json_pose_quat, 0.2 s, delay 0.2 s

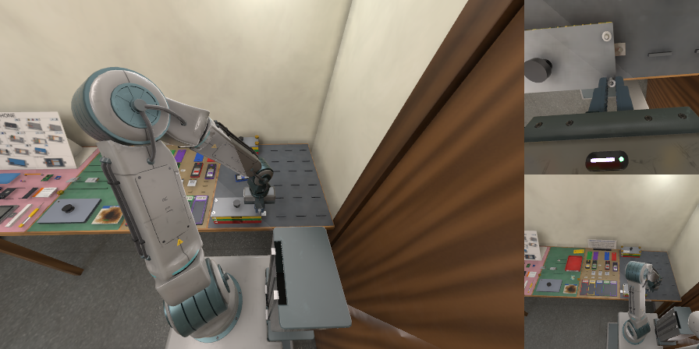R -76 -303 90, 0 0 -100, -100 -1 0, 11. Base. Head -91 47. Camera -78 71 704, -1 -68 -74, -100 2 0
{"arm": {"position": [-0.076, -0.303, 0.090], "rotation": [0.000, 0.709, -0.705, 0.003], "gripper": 0.011}, "base": [0.000, 0.000, 0.000], "head": [-1.591, 0.827]}

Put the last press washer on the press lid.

{"arm": {"position": [-0.075, -0.303, 0.079], "gripper": 0.008}, "head": [-1.590, 0.827]}
